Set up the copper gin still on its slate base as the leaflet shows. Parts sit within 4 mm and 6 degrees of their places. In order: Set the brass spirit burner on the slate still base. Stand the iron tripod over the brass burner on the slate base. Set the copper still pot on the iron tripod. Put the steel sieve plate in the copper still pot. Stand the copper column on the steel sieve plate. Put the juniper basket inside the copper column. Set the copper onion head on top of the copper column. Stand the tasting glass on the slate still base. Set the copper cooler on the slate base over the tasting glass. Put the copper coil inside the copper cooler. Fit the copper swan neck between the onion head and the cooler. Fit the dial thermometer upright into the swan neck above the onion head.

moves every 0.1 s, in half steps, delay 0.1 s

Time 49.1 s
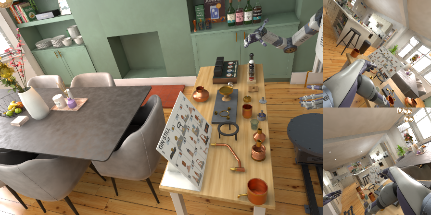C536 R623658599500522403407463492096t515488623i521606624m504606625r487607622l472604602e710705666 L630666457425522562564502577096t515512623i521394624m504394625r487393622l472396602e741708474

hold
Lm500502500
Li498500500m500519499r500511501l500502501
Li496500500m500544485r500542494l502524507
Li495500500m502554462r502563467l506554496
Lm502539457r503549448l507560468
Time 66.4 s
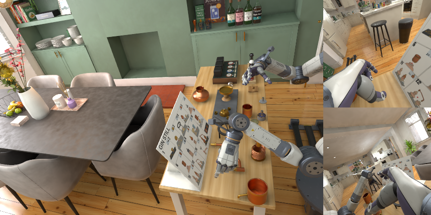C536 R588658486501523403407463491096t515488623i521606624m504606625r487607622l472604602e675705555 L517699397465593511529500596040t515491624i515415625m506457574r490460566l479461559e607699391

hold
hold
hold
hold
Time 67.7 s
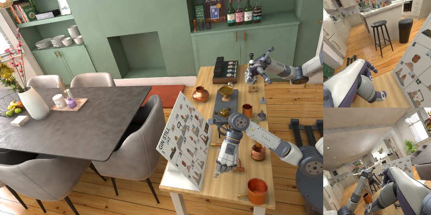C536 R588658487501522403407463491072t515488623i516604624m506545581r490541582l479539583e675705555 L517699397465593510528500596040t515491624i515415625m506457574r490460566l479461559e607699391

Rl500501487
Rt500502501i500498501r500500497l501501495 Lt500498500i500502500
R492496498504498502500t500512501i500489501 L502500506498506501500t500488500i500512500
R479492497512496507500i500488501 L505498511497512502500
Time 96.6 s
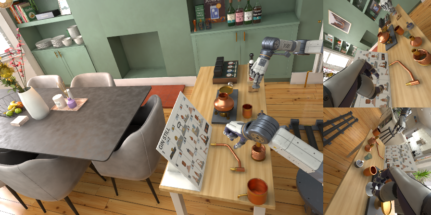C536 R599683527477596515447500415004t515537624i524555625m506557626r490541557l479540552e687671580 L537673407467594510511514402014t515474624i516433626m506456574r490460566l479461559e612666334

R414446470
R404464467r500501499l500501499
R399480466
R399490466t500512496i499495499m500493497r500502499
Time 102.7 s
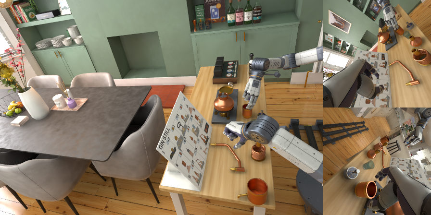C536 R582702502466593510471500404070t515504625i524589625m506589625r490540566l479539560e665684566 L537673407467594510511515402014t515474624i516433626m506456574r490460566l479461559e612666334

R494544502t500503500m500496500
R494536502501500502500t500503500
R496522501t500501500i500499500l500500499
R497510499t501506500i500496500m500496499r500500498l500501498
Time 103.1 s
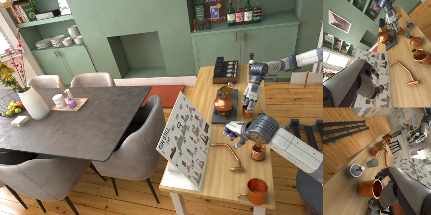C536 R581710503466593511470500404062t515508625i524584625m506584626r490540566l479539560e666687565 L537673407467594510511515402014t515474624i516433626m506456574r490460566l479461559e612666334

Rt500501500i500499500m500499500r500500499l501500500
Rt500507500i500497500m500497500r500500499l501500499
Rt500503500i500495500m500495500r500500501l500500501
Rt500504500
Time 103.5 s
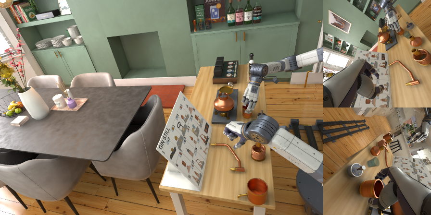C536 R581711503465593511470500404054t515513625i524581625m506581625r490540565l479539559e666687565 L537673407467594510511515402014t515474624i516433626m506456574r490460566l479461559e612666334

Rt500504500i500495500m500495500l500500501
Ri500498500m500498500
Rt501515498i499494499m500494499r500500498l501500498
Rt502524495i499490498m500490497r500500497
R500496500t502526494i499488498m500488497r500500497l501500497
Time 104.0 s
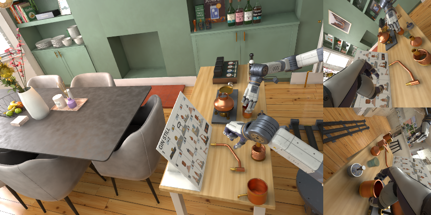C536 R581711503465593511471500404048t515515625i524578625m506578625r490540565l479539559e666687565 L537673407467594510511515402014t515474624i516433626m506456574r490460566l479461559e612666334

R498476501t501527494i499485498m500485496r500500497
R496450501r500500497l501500497
R489420502r500500497
R483398504m499486496r500500497l500500498
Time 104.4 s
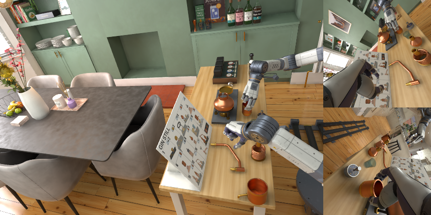C536 R580704503465593511471500404047t515516625i524577626m507578625r490540561l479539555e665685565 L537673407467594510511515402014t515474624i516433626m506456574r490460566l479461559e612666334

R479384504r500501497l500500498
R479384504
R476384504r500501498l500501498
R470388505
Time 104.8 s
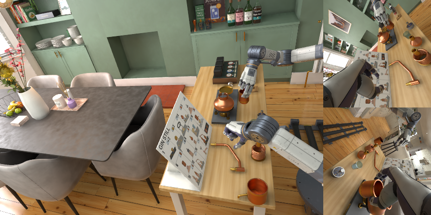C536 R576681504465593511471500404047t515516625i524577626m506578625r490541558l479539553e655676565 L537673407467594510511515402014t515474624i516433626m506456574r490460566l479461559e612666334

R447406510
R423424517r499501499l500501499
R404452522
R404478522
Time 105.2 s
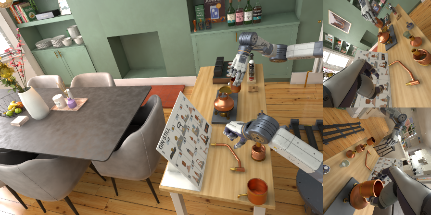C536 R563662506466593510471500404047t515516625i524577626m506578625r490541556l478541551e643664561 L537673407467594510511514402014t515474624i516433626m506456574r490460566l479461559e612666334

R423502517r500502499l500501500
R448516512
R476516506
R492506503
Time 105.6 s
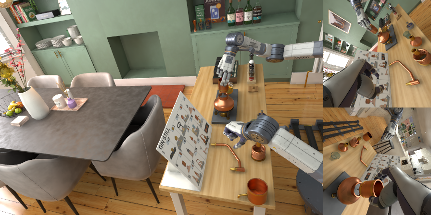C536 R549663510466593511471500404047t515516625i524577626m506578625r490543556l478542551e634659554 L537673407467594510511515402014t515474624i516433626m506456574r490460566l479461559e612666334

R500500500
hold
R500502500
R500510500
R500522500499500498500
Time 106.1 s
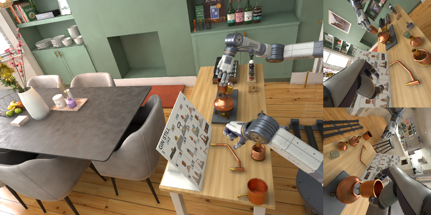C536 R549663510465593511471500404047t515516625i524577626m506578625r490543556l478542551e634659553 L537673407467594510511515402014t515474624i516433626m506456574r490460566l479461559e612666334

R500526500498500497500
R500526500
R502522499
R502520499
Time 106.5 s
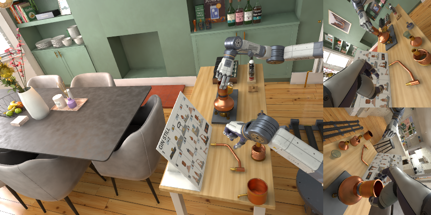C536 R549668510467594510471500404047t515516625i524577626m506578625r490543556l478542551e635661553 L537673407467594510511515402014t515474624i516433626m506456574r490460566l479461559e612666334

R500518500
R500516500
R500510500
hold
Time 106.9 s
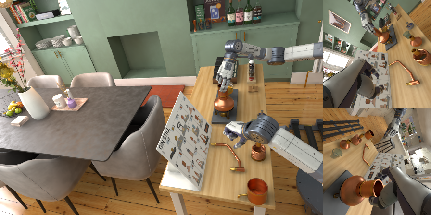C536 R549672510467594510471500404047t515516625i524577626m506578625r490543556l478542551e636664554 L537673407467594510511515402014t515474624i516433626m506456574r490460566l479461559e612666334

hold
Rt501520496i499489498m500489497
Rt500507499i499496499m500496499
R500498500t500499500i500501500m500501500
R500496500t500497500i500504500m500503500
R504480499t500496500i500505500m500505500
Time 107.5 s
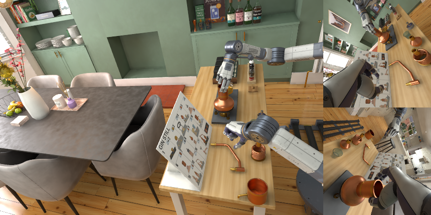C536 R549673510467594510471500404050t515513625i524578626m506579625r490543556l478542551e636664554 L537673407467594510511515402014t515474624i516433626m506456574r490460566l479461559e612666334

R508462497t500491500i500510500m500510500r500498504l501498502
R508452497t500493500i500507500m500507500l500499503
R508456497t500496500r500498507l501498505
R504474499r500500504l500499503
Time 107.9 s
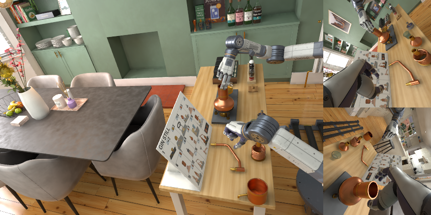C536 R550665509467594510471500404067t515506625i524587626m506588625r490541559l478540554e635661554 L537673407467594510511515402014t515474624i516433626m506456574r490460566l479461559e612666334

Rt500501500r500500502
Rr500500502l500500502
hold
R503500498t500505500i500494500m500494500r500499503l501500503
R522498493t500511500i500488500m500488500
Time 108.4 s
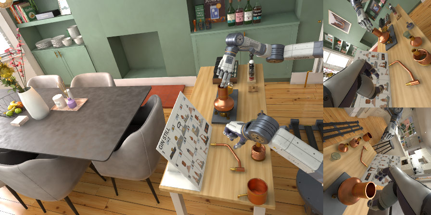C536 R551663509467594510471500404067t515506625i524588625m506588625r490541564l478539557e635659554 L537673407467594510511515402014t515474624i516433626m506456574r490460566l479461559e612666334

R542500487t500511500i500488500m500488500e520510520
R561522480t500510500i500488500m500488500e534522530
R572548475t500510500i500494500m500495500e545540533
R578568473t500508500i500494500m500495500e553556530
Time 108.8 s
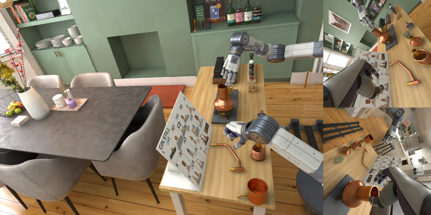C536 R558664507467594510470500404041t515518625i524574626m506574626r490540566l479539559e639662557 L537673407467594510511515402014t515474624i516433626m506456574r490460566l479461559e612666334

R579574475t500503500m500496500
R580578472t500502499m500498499
R580578472500500500500t500510498i499494499m500495499r500500499l500500499
R580576472t500501500i499500500m500499500r500500501l500499500
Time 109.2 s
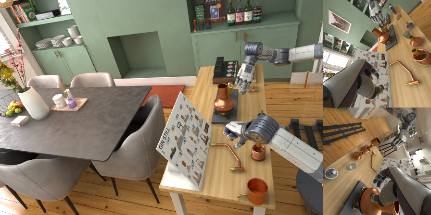C536 R574679501466594510470500404029t515525625i524568626m506568625r490540566l479539559e651673563 L537673407467594510511515402014t515474624i516433626m506456574r490460566l479461559e612666334

R578576473i500501500r500500501
R575574475l500500501
R570568476m500501500
R558554479
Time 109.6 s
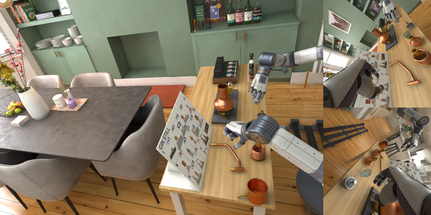C536 R590695495466593510470500405026t515526624i524567625m506567625r490540566l479539560e664682567 L537673407467594510511515402014t515474624i516433626m506456574r490460566l479461559e612666334

R541536485
R520518494
R506506498
hold
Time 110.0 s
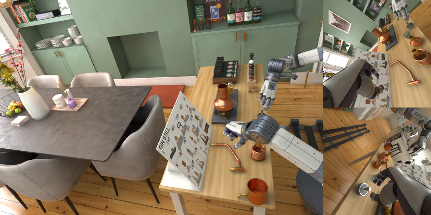C536 R599703492466594510470500404027t515526624i524568625m506568625r490540567l478539560e671686568 L537673407467594510511515402014t515474624i516433626m506456574r490460566l479461559e612666334

hold
R496518501501500502500t500505500i500495500m500495500
R492534503
R492544503t500502500i500499500m500499500
R492538503t500508498i499497499m500497499r500500498l501500499
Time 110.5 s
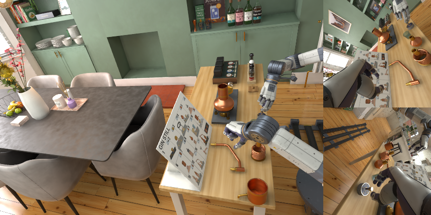C536 R599706492466593511470500405020t515529625i524564625m506564625r490540567l478539560e672687567 L537673407467594510511515402014t515474624i516433626m506456574r490460566l479461559e612666334

R496524501t500501500i500499500m500499500r500500499
Rt500507498i500496499m500496499r500500499l500500499
Rt501511496i499493498m500494498r500500497l500500497
Rt500497501i500501501m500501501r500500501l500500501
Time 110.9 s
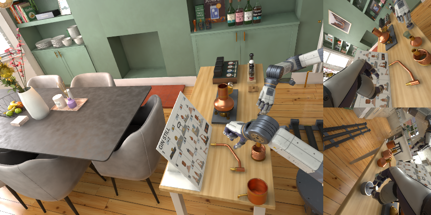C536 R598712493466593511470500404014t515534624i524562625m506562625r490540565l479539559e674689567 L537673407467594510511515402014t515474624i516433626m506456574r490460566l479461559e612666334

Ri500503501
Rt499492502i501504501r500500502l500500502
Rt500497501i500501500m500501500
Rt500506500i500495500m500495500
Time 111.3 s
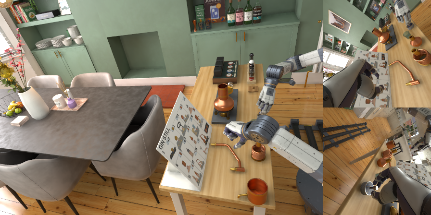C536 R598712493466593511470500404017t515531624i524563625m506563626r490540566l479539560e674689567 L537673407467594510511515402014t515474624i516433626m506456574r490460566l479461559e612666334

hold
Rt500506500i500494500m500495500
Rt500505500i500494500m500494500
Rt500500499i500496500m500499500
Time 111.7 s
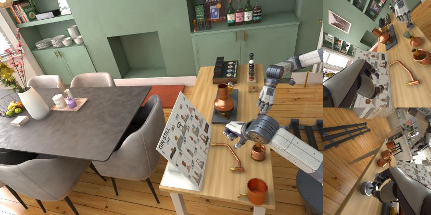C536 R598712493466593511470500404008t515535625i524558626m506559626r490540566l479539560e674689567 L537673407467594510511515402014t515474624i516433626m506456574r490460566l479461559e612666334

Rt501507498i499498499m500497498r500500499l500500499
Rt501514495i499496497m500494496r500500497l501500497
Rt502520493i498494497m499492496
R500492500t502518493i498493497m499492496r500500497l501501497
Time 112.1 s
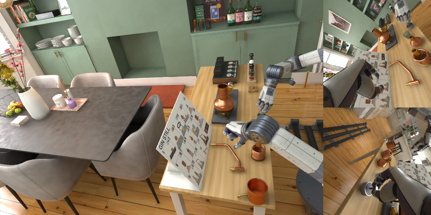C536 R598712493466593511470500404005t515537625i524556625m506557626r490540565l479539558e674689567 L537673407467594510511515402014t515474624i516433626m506456574r490460566l479461559e612666334

R498474501t501517494i498492497m499491496r500500497
R492448503t501516494r500500497l500500498
R486422504r500500497l500500498
R480406506
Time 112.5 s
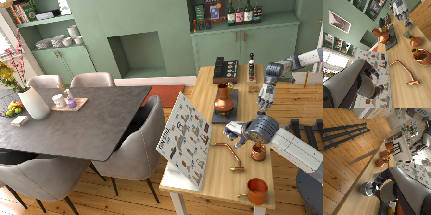C536 R597706493466593511470500405004t516538624i523556625m505557625r490540561l479540555e671687567 L537673407467594510511515402014t515474624i516433626m506456574r490460566l479461559e612666334

R477396508r500501497l500501498
R477394508502500499500
R477392508
R477392508r499501499l500501498
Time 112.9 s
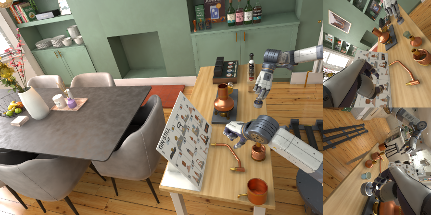C536 R593686494466593511470500404003t516538624i523556625m505557625r491541558l479540553e661678567 L537673407467594510511515402014t515474624i516433626m506456574r490460566l479461559e612666334

R477392508
R470396510
R457402514t500516494r500501499
R439418520
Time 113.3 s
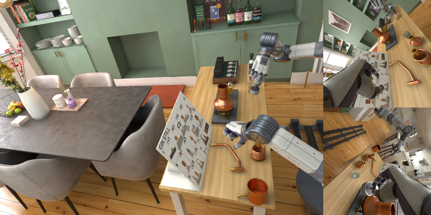C536 R588664496466593511470501404003t516538624i523556625m505557625r490541557l478541551e649666565 L537673407467594510511515402014t515474624i516433626m506456574r490460566l479461559e612666334

R421444530
R408466534
R401484535
R405496533
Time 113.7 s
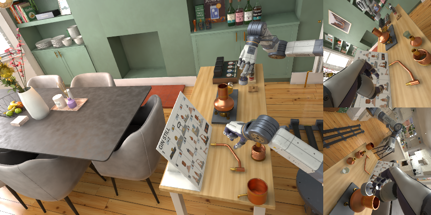C536 R572651502466594511471501404003t515538624i523556625m505557626r490542556l478541551e640657560 L537673407467594510511515402014t515474624i516433626m506456574r490460566l479461559e612666334

R411506532
R422510527
R442512521
R459508515
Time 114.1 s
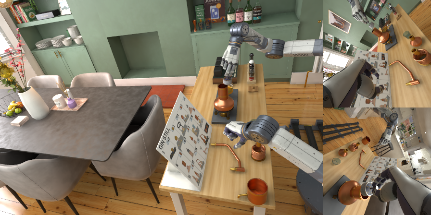C536 R554651508467594511471500404003t515538624i523556625m505557626r490542556l478541551e634652554 L537673407467594510511514402014t515474624i516433626m506456574r490460566l479461559e612666334

R481504508
hold
hold
R501506502497500499500
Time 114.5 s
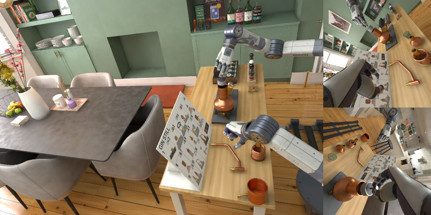C536 R549652510466593511471501404003t515538624i523556625m505557626r490542556l478541551e632651552 L537673407467594510511515402014t515474624i516433626m506456574r490460566l479461559e612666334

R501510502493500497500
R501514502494500494500
R500516500494500494500
R500518500
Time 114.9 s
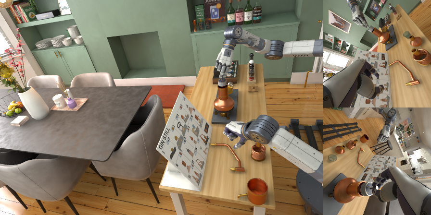C536 R549654510468594508470498404003t515538624i523556625m505557626r490542556l478541551e632653552 L537673407467594510511515402014t515474624i516433626m506456574r490460566l479461559e612666334

R500518500
hold
R500504500
hold
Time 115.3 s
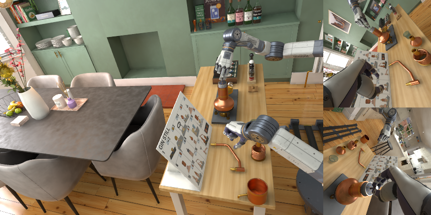C536 R549657510469595506471497404003t515538624i523556625m505557626r490542556l478541551e633655552 L537673407467594510511515402014t515474624i516433626m506456574r490460566l479461559e612666334

Rt500515494m500490495r500501499
R500502500
R502514499499500498500
R502528499
R500536500
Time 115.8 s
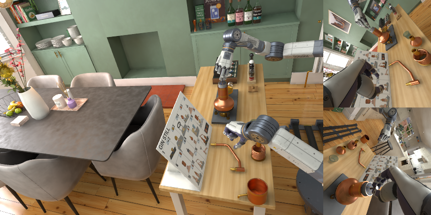C536 R549658510469595506471497404003t515538624i523555625m506557625r490543556l478541551e633656553 L537673407467594510511515402014t515474624i516433626m506456574r490460566l479461559e612666334

R499538498
R499532498501500497500
R500524500
hold
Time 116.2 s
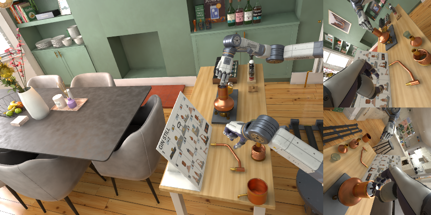C536 R549666510470595506470497405003t515538624i523555625m506557625r490543556l478541551e634660553 L537673407467594510511515402014t515474624i516433626m506456574r490460566l479461559e612666334

R500504500
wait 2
R500500500t500508498i499497499m500495498
Rt501500500i500500501m500499500
Rt500498500i500502500m500502500
R500500500t500496500i500504500m500504500
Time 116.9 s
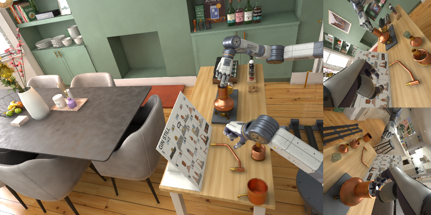C536 R549667510471595506471497404005t515537624i523556625m506557626r490543556l478541551e634660553 L537673407467594510511515402014t515474624i516433626m506456574r490460566l479461559e612666334

Rt500494499i500508499m500507499r500499502l500499501
R500496500t500494500i500507500m500506500r500498506l500498505
R503480501m501503500r500499504l500499504
R506462498
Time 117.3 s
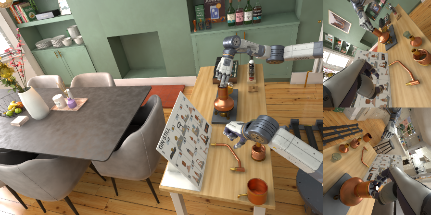C536 R549667510471595506470497404018t515531624i523563625m506564625r490541558l478540552e634660553 L537673407467594510511515402014t515474624i516433626m506456574r490460566l479461559e612666334

R508454497r500499505l501499504
R506456498l501499504
R503472501r500499504l501499504
Rr500500502
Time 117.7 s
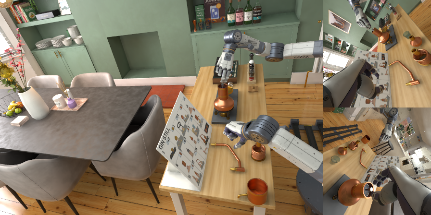C536 R551659510471595506471497404021t515529624i523564625m506565625r490540564l479539558e633656553 L537673407467594510511515402014t515474624i516433626m506456574r490460566l479461559e612666334

R500500500l500500501
hold
R502500496t500494500i500506500m500506500
R511496483t500492500i500508500m500508500
R519496466501498502500
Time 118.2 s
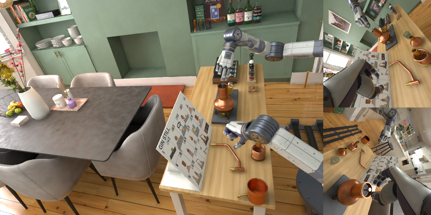C536 R551657510471595506471497404024t515528624i523566625m507566625r490540566l479539560e633655552 L537673407467594510511515402014t515474624i516433626m506456574r490460566l479461559e612666334

R532510446501492502500
R539530432501490502500
R543550427501488502500
R543560427502488503500e512544497
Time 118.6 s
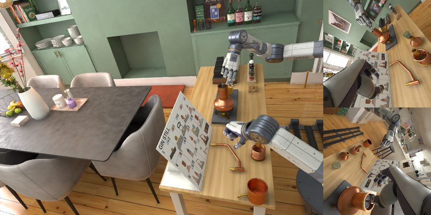C536 R557659500470595506475498403036t515521624i523572625m507573625r490540566l479539560e633659552 L537673407467594510511515402014t515474624i516433626m506456574r490460566l479461559e612666334

R541564428501488502500e514546496
R541564428499490503500e511544491
R543564427501488502500
R543564427501488502500
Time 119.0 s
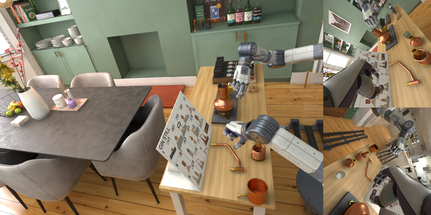C536 R565672484467594504482498402036t515521624i523572625m507573625r490540566l479539560e635668550 L537673407467594510511515402014t515474624i516433626m506456574r490460566l479461559e612666334

R541562431501488502500
R539562432501488502500
R537556436501490502500
R535554437499494503500
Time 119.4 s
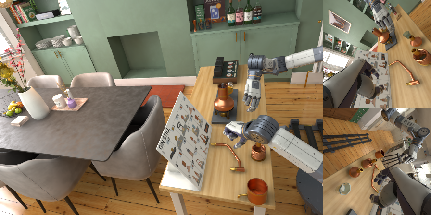C536 R573685470466594503491499400037t515521624i523572625m507573625r490540566l479539560e637677547 L537673407467594510511515402014t515474624i516433626m506456574r490460566l479461559e612666334

R533552440499496503500
R531550444501496502500
R525540455500496500500
R517530467500496500500
